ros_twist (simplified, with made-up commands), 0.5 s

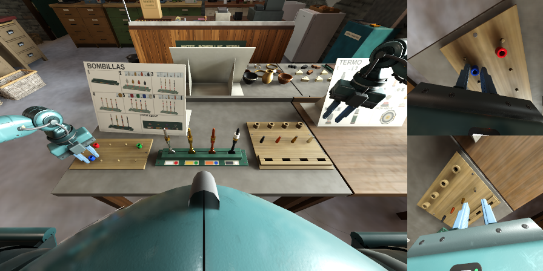R 477 -467 160, 0 0 -100, -50 -86 0, 28. L 389 451 23, 0 0 -100, 77 -64 0, 25. Base. Head 0 50. Camera 106 0 494, 64 0 -77, 0 -100 0

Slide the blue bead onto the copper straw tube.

right_twist: {linear: {x: 0.000, y: 0.000, z: 0.000}, angular: {x: 0.00, y: 0.00, z: 0.00}}
right_gripper: {position: 0.028}
left_twist: {linear: {x: 0.000, y: -0.007, z: 0.040}, angular: {x: 0.01, y: 0.00, z: -0.05}}
left_gripper: {position: 0.010}
cmd_vel: {linear: {x: 0.000, y: 0.000}, angular: {z: 0.000}}
head: {pan: 0.00, tilt: 0.00}
